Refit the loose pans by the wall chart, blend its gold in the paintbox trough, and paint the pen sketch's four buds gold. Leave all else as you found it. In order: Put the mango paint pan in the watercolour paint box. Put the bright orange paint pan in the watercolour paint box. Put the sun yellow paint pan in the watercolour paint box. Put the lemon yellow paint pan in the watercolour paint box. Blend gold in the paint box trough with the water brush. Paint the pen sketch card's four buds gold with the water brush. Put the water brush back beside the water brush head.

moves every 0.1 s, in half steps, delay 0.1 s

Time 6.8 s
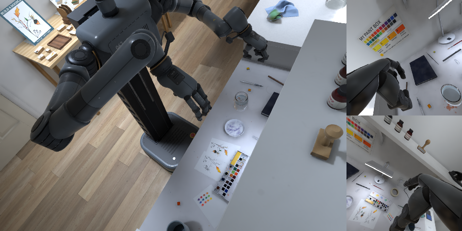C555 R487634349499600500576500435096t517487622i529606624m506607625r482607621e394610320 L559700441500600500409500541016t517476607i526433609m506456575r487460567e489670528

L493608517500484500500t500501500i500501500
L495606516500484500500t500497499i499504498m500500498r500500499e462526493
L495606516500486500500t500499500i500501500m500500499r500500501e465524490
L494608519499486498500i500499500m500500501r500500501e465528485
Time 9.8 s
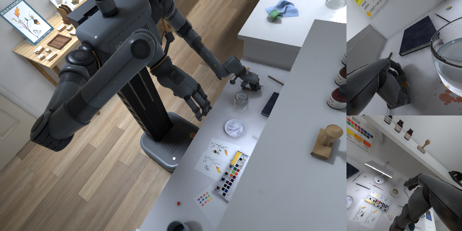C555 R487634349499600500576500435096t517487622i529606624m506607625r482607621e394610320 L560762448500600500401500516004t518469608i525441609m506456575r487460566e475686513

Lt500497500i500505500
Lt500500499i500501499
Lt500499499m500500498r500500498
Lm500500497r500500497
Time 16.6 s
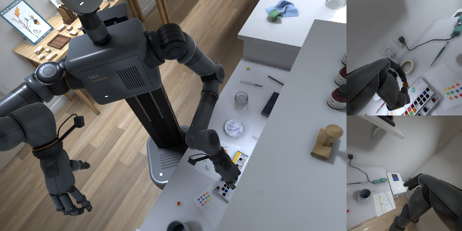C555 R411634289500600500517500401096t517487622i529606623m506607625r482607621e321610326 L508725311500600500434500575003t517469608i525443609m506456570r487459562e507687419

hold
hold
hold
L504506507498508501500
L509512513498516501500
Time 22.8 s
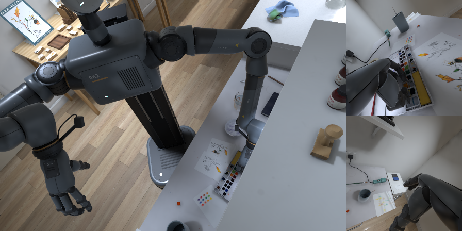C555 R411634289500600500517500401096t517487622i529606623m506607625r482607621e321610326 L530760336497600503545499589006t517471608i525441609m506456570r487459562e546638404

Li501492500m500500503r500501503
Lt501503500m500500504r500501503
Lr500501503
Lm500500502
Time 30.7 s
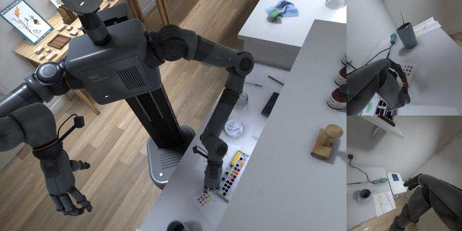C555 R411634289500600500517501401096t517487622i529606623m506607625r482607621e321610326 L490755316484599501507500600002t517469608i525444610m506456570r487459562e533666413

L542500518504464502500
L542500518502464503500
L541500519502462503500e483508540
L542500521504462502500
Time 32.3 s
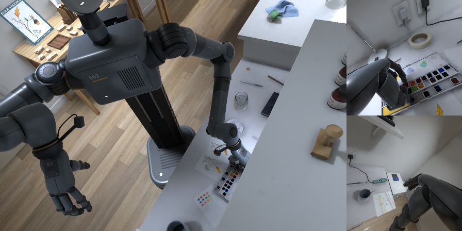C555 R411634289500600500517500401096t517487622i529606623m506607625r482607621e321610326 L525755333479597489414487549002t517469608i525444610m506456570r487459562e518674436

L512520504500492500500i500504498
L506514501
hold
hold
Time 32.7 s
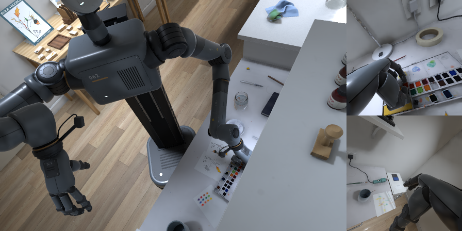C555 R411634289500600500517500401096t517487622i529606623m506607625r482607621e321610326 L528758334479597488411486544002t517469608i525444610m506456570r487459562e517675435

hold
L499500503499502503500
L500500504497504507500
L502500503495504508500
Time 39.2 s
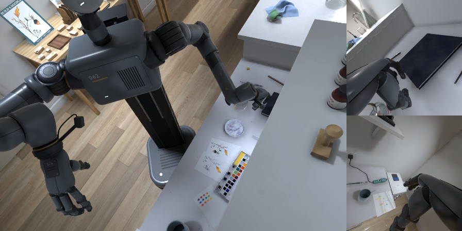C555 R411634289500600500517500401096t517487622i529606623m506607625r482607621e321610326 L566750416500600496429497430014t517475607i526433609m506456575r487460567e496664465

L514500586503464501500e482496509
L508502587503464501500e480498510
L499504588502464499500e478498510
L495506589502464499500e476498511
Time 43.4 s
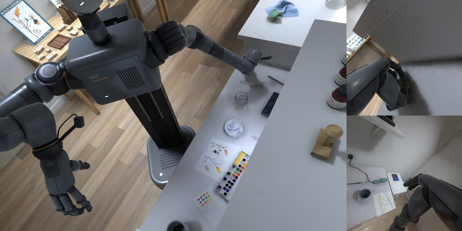C555 R411634289500600500517500401096t517487622i529606623m506607625r482607621e321610326 L562763490500600500517500401003t517470607i525444609m506456573r487460565e489667465

Lm500500497
Lr500499498
L499498498
L493490493
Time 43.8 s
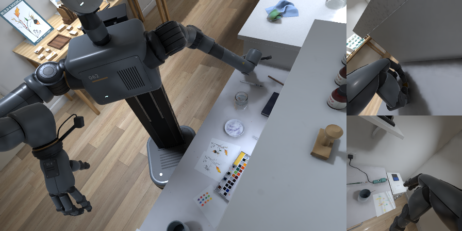C555 R411634289500600500517500401096t517487622i529606623m506607625r482607621e321610326 L562763489500600500517500401003t517469608i525444609m506456570r487459562e489667465

L489478486
L487472480500502500500
L489474471500506500500e484484515
L498480452497516499500e489486512
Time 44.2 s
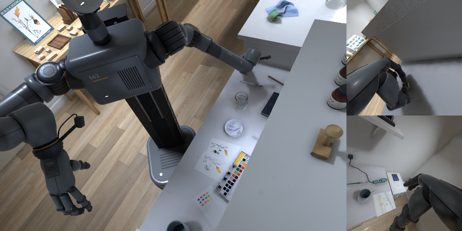C555 R411634289500600500517500401096t517487622i529606623m506607625r482607621e322610326 L560758485500600500515500401003t517469608i525444609m506456570r487459562e485665468

L506486435496526500500e492488510
L511488421494534502500
L514488415494538502500
L515488412496538500500
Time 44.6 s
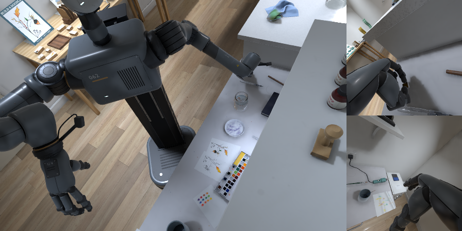C555 R411634289500600500517500401096t517487622i529606623m506607625r482607621e321610326 L562755469499600496491496400003t517469608i525444609m506456570r487459562e483663469

L515488412496538500500
L515488412494538502500e514492503
L513488413493536500500e518492503
L513488413494536499500e519494500
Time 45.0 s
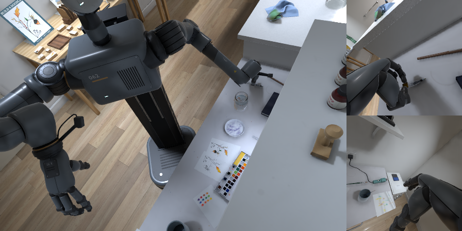C555 R411634289500600500517500401096t517487622i529606623m506607625r482607621e321610326 L565752450498600494464493407003t517469608i525444609m506456570r487459562e486662470

L515488412494538499500e521496496
L513490413494538502500e525498494
L511490413494538502500e525498494
L504492414496538500500e523500495
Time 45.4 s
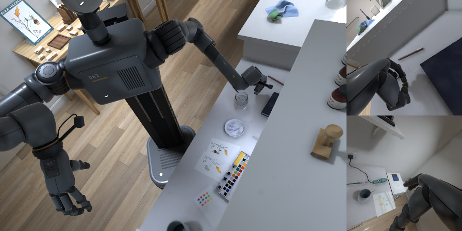C555 R411634289500600500517500401096t517487622i529606623m506607625r482607621e321610326 L568749431495599491440490421003t517469608i525444609m506456570r487459562e491661468

L494496416494538499500e520500494
L485500417493538500500e516500495
L477502415494538502500e515502493
L471504417494536502500e513504491
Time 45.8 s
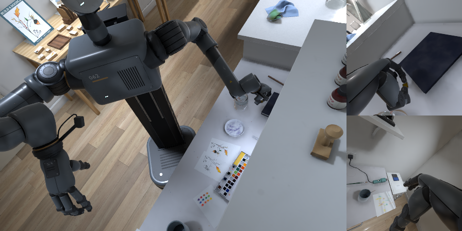C555 R411634289500600500517500401096t517487622i529606623m506607625r482607621e321610326 L565749412492599489420487442003t517469608i525444609m506456570r487459562e495661467

L466506417493536500500e513504491
L467508419494538499500
L469508418496538500500
L469506418494538502500
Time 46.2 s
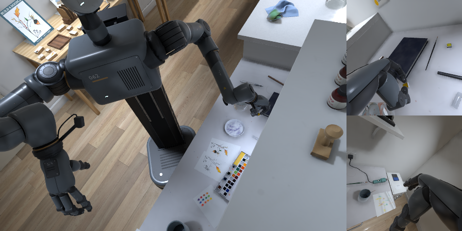C555 R411634289500600500517500401096t517487622i529606623m506607625r482607621e321610326 L558751394489599489407486467003t517469608i525444609m506456570r487459562e499663464

L466506417494538502500e526508481
L466506417494538502500e528508477
L468506416493536500500e528510473
L469508418493536500500
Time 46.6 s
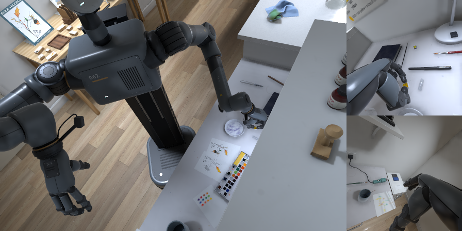C555 R411634289500600500517500401096t517487622i529606623m506607625r482607621e321610326 L551752376485598488401485495003t517469608i525444609m506456570r487459562e505665459

L470508420496538500500
L467506419496538500500
L468504416494538502500
L468506416494538502500e532512458
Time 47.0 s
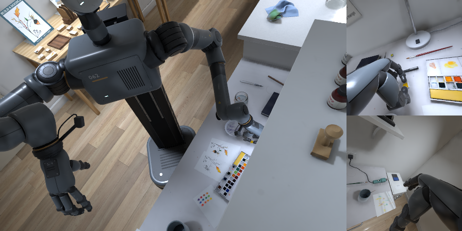C555 R411634289500600500517500401096t517487622i529606623m506607625r482607621e321610326 L544754358482598489404485524003t517469608i525444609m506456570r487459562e511669451

L470506420496536500500e534510457
L471508428496532500500e528510458
L476510440496528500500
L485516462496518500500
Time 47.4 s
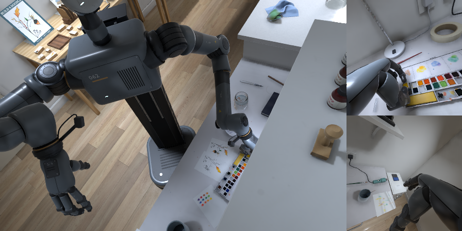C555 R411634289500600500517500401096t517487622i529606623m506607625r482607621e321610326 L538756342479597492413486547003t517469608i525444609m506456570r487459562e517671442

L493522481497508499500
L497516495
hold
hold
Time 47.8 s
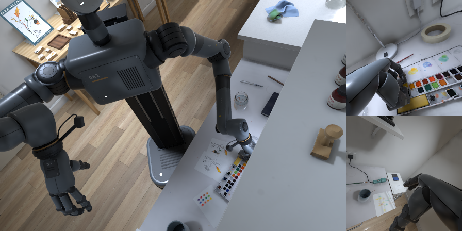C555 R411634289500600500517500401096t517487622i529606623m506607625r482607621e321610326 L537759339479597491415486550003t517469608i525444609m506456570r487459562e516673439

hold
L499500503499504503500
L499498503498508504500
L499498503497508502500
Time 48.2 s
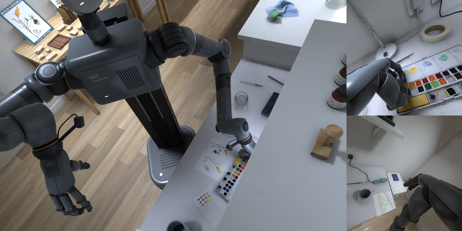C555 R411634289500600500517500401096t517487622i529606623m506607625r482607621e321610326 L536759340478597491416486553003t517469608i525444609m506456570r487459562e517672440

L499498506498506501500
L499502503499504503500
L500504500
L500506500
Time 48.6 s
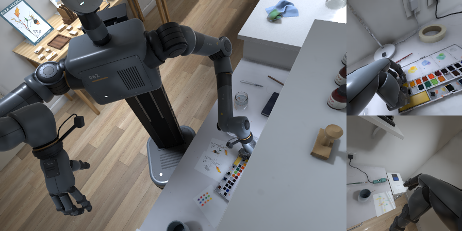C555 R411634289500600500517500401096t517487622i529606623m506607625r482607621e321610326 L536759340476597491418485555003t517469608i525444609m506456570r487459562e518671440

hold
L500504500
L500502500499500498500
L502502499498500497500
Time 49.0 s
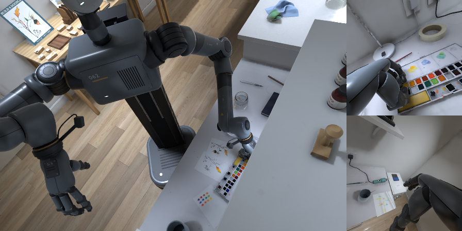C555 R411634289500600500517500401096t517487622i529606623m506607625r482607621e321610326 L536760340476597491418485555003t517469608i525444609m506456570r487459562e518672440

L503500498497500495500
L503502498496498493500
L502504499493498493500
L501504502493498493500
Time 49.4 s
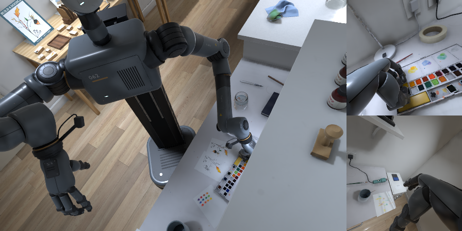C555 R411634289500600500517500401096t517487622i529606623m506607625r482607621e321610326 L537760340481597487417491555003t518469608i525444609m506456570r487459562e514674441

L502502506495498492500
L500502504500498493500
L501502502506498491500
L500502500511500488500
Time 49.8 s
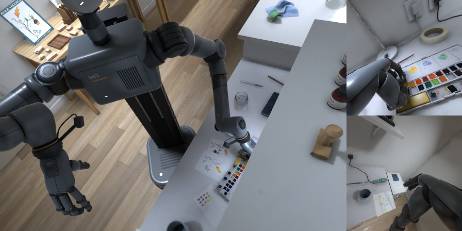C555 R411634289500600500517500401096t517487622i529606623m506607625r482607621e321610326 L537760340487598487416496554003t518469608i525444609m506456570r487459562e511675442

L499504498514500484500
L499504498515500483500e503510482
L497504499514500484500
L499504498508500490500
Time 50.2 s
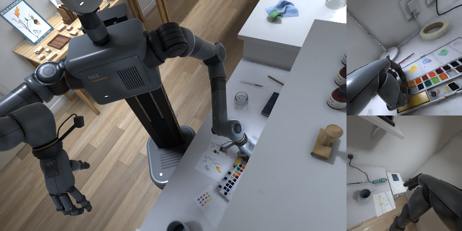C555 R411634289500600500517500401096t517487622i529606623m506607625r482607621e321610326 L537760340498600497416501554003t518469608i525444609m506456570r487459562e511677439

hold
hold
L501502502500502507500
L501500502495502515500
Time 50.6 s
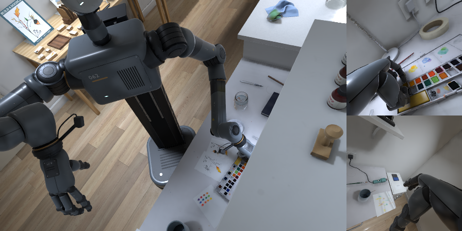C555 R411634289500600500517500401096t517487622i529606623m506607625r482607621e321610326 L537760340498600498416500554003t518469608i525444609m506456570r487459562e512677439

L502496499492502521500
L502492499490502525500
L503492501491502523500
L500494500494502516500
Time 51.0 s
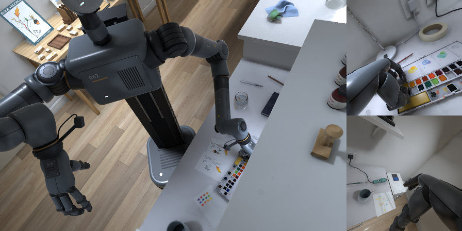C555 R411634289500600500517500401096t517487622i529606623m506607625r482607621e321610326 L537759340482598491418489556003t518469608i525444609m506456570r487459562e515673441

L500496500495500508500
hold
L500500500500500500500
hold
hold
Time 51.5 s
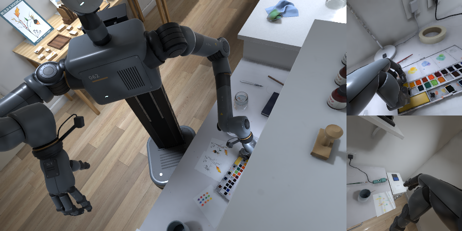C555 R411634289500600500517500401096t517487622i529606623m506607625r482607621e321610326 L537758340478597490418488556003t517469608i525444609m506456570r487459562e516672441

L501500502497498507500
L502500503493496512500
L502498503493496512500
L500498504495496510500
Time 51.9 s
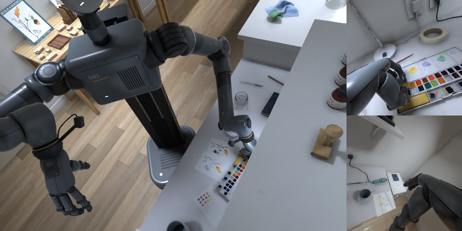C555 R411634289500600500517500401096t517487622i529606623m506607625r482607621e321610326 L537758340472595486418484555003t517469608i525444609m506456570r487459562e516671442

L501502502495498508500
L500506500
L500506500
L500504500
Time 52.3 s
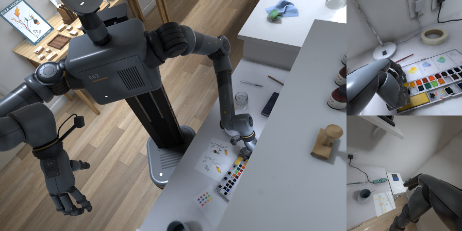C555 R411634289500600500517500401096t517487622i529606623m506607625r482607621e321610326 L537759341469594484418483555003t517469608i525444609m506456570r487459562e516671443

L500504500
hold
L502502499498498497500
L505500497497498495500
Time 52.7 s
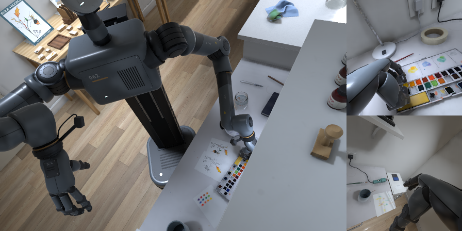C555 R411634289500600500517500401096t517487622i529606623m506607625r482607621e321610326 L537760340470594483418484554003t517469608i525444609m506456570r487459562e515672442

L503502498496498493500
L502502499493498493500
L499502503493498493500e478512510
L500504504495498492500
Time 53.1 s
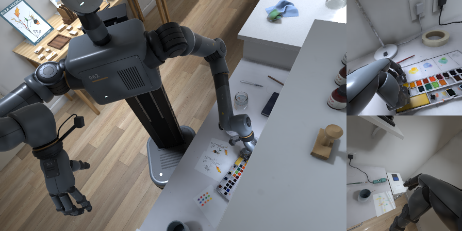C555 R411634289500600500517500401096t517487622i529606623m506607625r482607621e321610326 L538760340475595479416490554003t518469608i525444609m506456570r487459562e511674444

L502502503500498493500
L501500502505500492500
L499498498510500486500
L497500499515500483500
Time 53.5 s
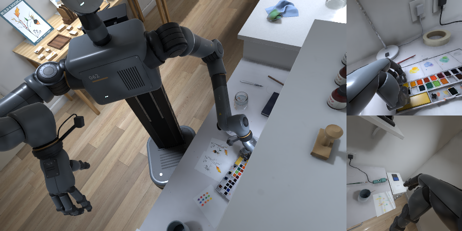C555 R411634289500600500517500401096t517487622i529606623m506607625r482607621e322610326 L539760341483597482415495553003t518469608i525444609m506456570r487459562e509676444

L496500498515500483500
L496502498512500485500
L499500498506500491500
hold
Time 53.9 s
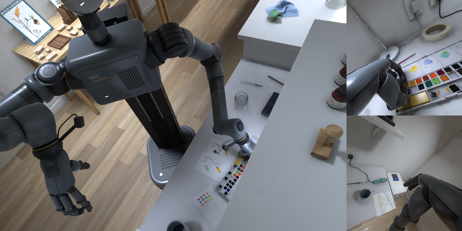C555 R411634289500600500517500401096t517487622i529606623m506607625r482607621e322610326 L538761341493599490415499553003t518469608i525444609m506456570r487459562e507679441

hold
hold
Lt500499499i500501500
Lt500500499i500501500
Lt500501500i500499500
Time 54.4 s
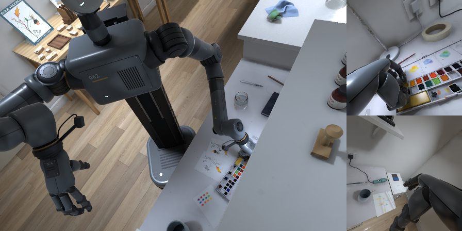C555 R411634289500600500517500401096t517487622i529606623m506607625r482607621e322610326 L538760341493599490415499553003t518469608i525444610m506456570r487459562e508679441

Lt500502500i500498499
Lt500503501i500497500
Lt500507501i501490500m500500502r500500502
Lt500506500i501490500m500500503r500501503
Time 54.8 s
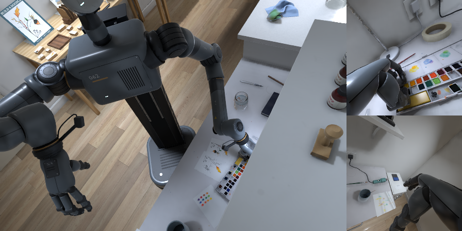C555 R411634289500600500517500401096t517487622i529606623m506607625r482607621e322610326 L538760341493599490415499553008t517473608i525441609m506456570r487459562e508679441

Lt500502500m500500504r500501504
Lt500499499
hold
Lm500500501
hold
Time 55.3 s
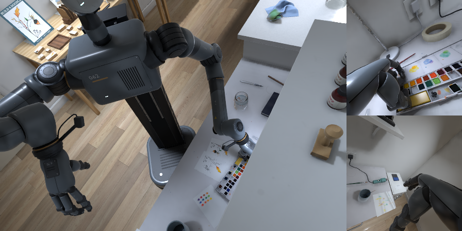C555 R411634289500600500517500401096t517487622i529606623m506607625r482607621e322610326 L538760341493599490415499553013t518474607i526433609m506456575r487460566e508679441

hold
L501484502
L507470503502500499500
L528472511503492498500e518482505
L553482520504484500500
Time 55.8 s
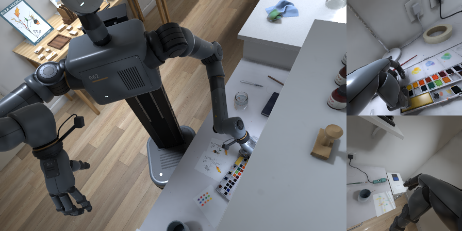C555 R411634289500600500517500401096t517487622i529606623m506607625r482607621e321610326 L541756342494599491414499551013t518474607i526433609m506456575r487460566e510676443

L574492531504478500500
L585498536506474498500
L589498536507474496500
L591498534507474496500e519496488
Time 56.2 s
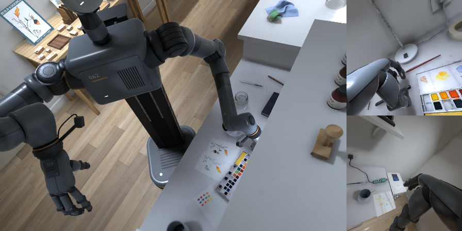C555 R411634289500600500517500401096t517487622i529606623m506607625r482607621e321610326 L559755349496600494406498534013t518474607i526433609m506456575r487460566e512675442

L590498537505474497500e522494486
L590498537505472497500
L589498536507474496500
L583500533508476497500
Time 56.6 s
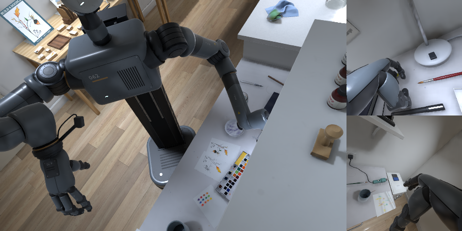C555 R411634289500600500517500401096t517487622i529606623m506607625r482607621e321610326 L578755357499600498401499515013t518474607i526433609m506456575r487460566e516674438

L561506525506482498500
L536512515503490498500
L514510507501496497500
hold
